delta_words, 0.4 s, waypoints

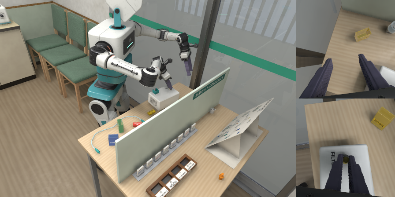R 204 847 1235, 43 88 19, 42 -1 -91, 13. L 349 757 1309, 33 93 -13, -35 0 -94, 60. Base. Camera 972, 3 62 79, 100 -5 0

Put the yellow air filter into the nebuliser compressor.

R left 1 down 4 away 1 tipleft 1 close 3 L right 0 B500500500
